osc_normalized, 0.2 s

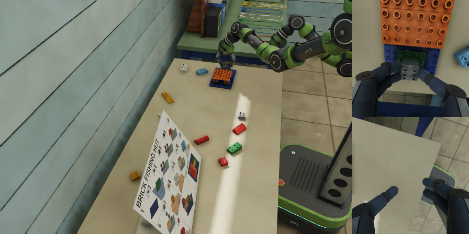R 401 -149 863, 0 0 -100, -81 -59 0, 45, tips 0 -31 145, 12 31 146, -12 31 146. L 658 -92 794, -4 0 -100, 97 25 -4, 25, tips 0 20 143, 12 -22 146, -12 -22 146. Base. Camera 88 1280 1724, 42 -61 -67, -84 -54 -4

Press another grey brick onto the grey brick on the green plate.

[0.000, 0.000, 0.000, 0.000, 0.000, 0.000, 0.29, 0.000, 0.000, 0.000, 0.000, 0.000, 0.000, 0.000, 0.000, 0.000, -0.001, -0.003, 0.059, 0.000, 0.000, 0.000, 0.81, 0.000, 0.128, 0.048, 0.000, -0.108, 0.036, 0.000, -0.108, 0.037, 0.000, 0.000, 0.000]
